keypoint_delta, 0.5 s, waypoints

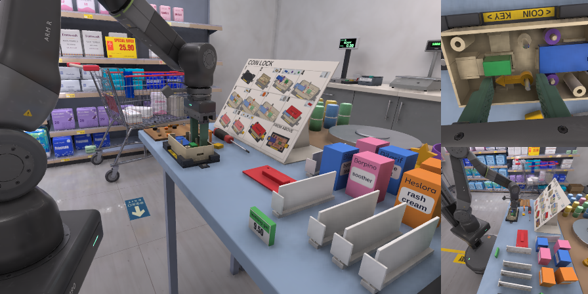R -55 228 689, 0 100 0, -49 0 87, 49. Base. Camera 266, 1 33 94, 100 -3 0

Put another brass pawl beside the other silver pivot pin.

R498474503500501500502501501 B500500500
